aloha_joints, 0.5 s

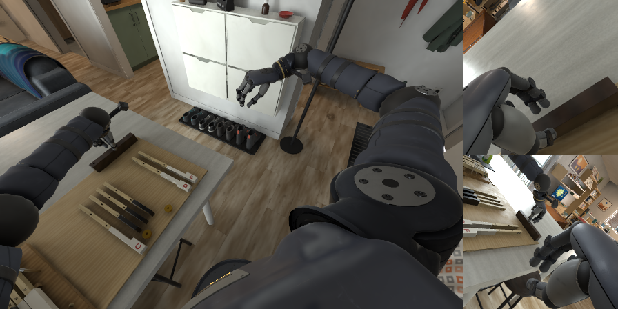R joints 64 76 -63 81 144 -69 -78, 520 -372 1130, 15 40 -90, 33 84 43, 15, tips 15 32 124, 24 61 126, 6 62 125, -10 40 66, -22 39 60. L joints 75 4 -83 38 39 -67 73, 761 114 976, 3 2 -100, -88 -47 -4, 27, tips 15 -26 124, 23 -68 125, 6 -68 125, -10 -40 66, -21 -39 59. Torso joints 794. Base. Camera 113 -42 1499, 51 -34 -79, -55 -83 0
[1.316, 0.076, -1.443, 0.669, 0.678, -1.165, 1.267, 0.28, 0.015, -0.026, 0.124, 0.023, -0.068, 0.125, 0.006, -0.068, 0.125, -0.010, -0.040, 0.066, -0.021, -0.039, 0.059, 1.111, 1.334, -1.096, 1.416, 2.515, -1.202, -1.355, 0.15, 0.015, 0.032, 0.124, 0.024, 0.061, 0.126, 0.006, 0.062, 0.125, -0.010, 0.040, 0.066, -0.022, 0.039, 0.060, 0.794, 0.000, 0.000, 0.000]

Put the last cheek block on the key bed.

[1.293, 0.060, -1.447, 0.636, 0.661, -1.138, 1.275, 0.28, 0.015, -0.026, 0.124, 0.023, -0.068, 0.125, 0.007, -0.067, 0.125, -0.010, -0.040, 0.066, -0.021, -0.039, 0.060, 1.110, 1.334, -1.096, 1.416, 2.515, -1.202, -1.355, 0.15, 0.015, 0.032, 0.125, 0.024, 0.061, 0.126, 0.006, 0.062, 0.125, -0.010, 0.040, 0.065, -0.021, 0.039, 0.059, 0.794, 0.000, 0.000, 0.000]
